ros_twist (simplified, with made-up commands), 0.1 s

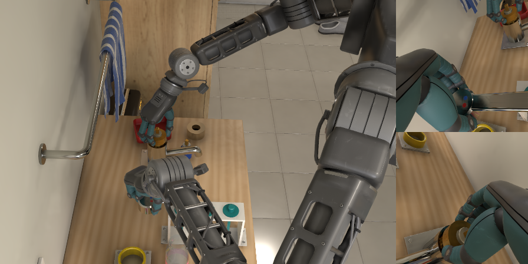R 548 -56 115, 0 -1 -100, 38 92 -1, 40, tips 24 20 124, 24 73 125, 5 76 125, -10 41 58. L 429 237 206, 0 0 -100, -88 47 0, 36, tips 16 -20 124, 23 -71 125, 7 -70 125, -10 -43 56. Base. Camera 60 919 1155, 26 -68 -68, -91 -40 5

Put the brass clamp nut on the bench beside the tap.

right_twist: {linear: {x: -0.004, y: -0.003, z: -0.001}, angular: {x: 0.03, y: -0.01, z: 1.38}}
right_gripper: {position: 0.025}
right_thumb: {thumb_x: 0.000, thumb_y: 0.000, thumb_z: 0.000}
right_index: {index_x: 0.000, index_y: 0.000, index_z: 0.000}
right_middle: {middle_x: 0.000, middle_y: 0.000, middle_z: 0.000}
right_ring: {ring_x: 0.000, ring_y: 0.000, ring_z: 0.000}
left_twist: {linear: {x: 0.000, y: 0.000, z: 0.000}, angular: {x: 0.00, y: 0.00, z: 0.00}}
left_gripper: {position: 0.020}
left_thumb: {thumb_x: 0.000, thumb_y: 0.000, thumb_z: 0.000}
left_index: {index_x: 0.000, index_y: 0.000, index_z: 0.000}
left_middle: {middle_x: 0.000, middle_y: 0.000, middle_z: 0.000}
left_ring: {ring_x: 0.000, ring_y: 0.000, ring_z: 0.000}
cmd_vel: {linear: {x: 0.000, y: 0.000}, angular: {z: 0.00}}
